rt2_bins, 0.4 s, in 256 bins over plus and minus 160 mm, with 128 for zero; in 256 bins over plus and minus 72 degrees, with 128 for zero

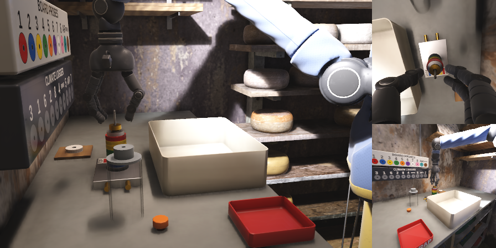R 526 -728 1034, -1 0 -100, 52 -85 -1, 48, tips 0 -36 177, 15 35 178, -15 35 178. Base. Camera 1162 -108 1222, -82 -52 -24, -53 85 -1

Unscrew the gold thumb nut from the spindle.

0 128 128 112 128 128 128 192 128 131 127 128 126 127 128 126 127 128 128 128
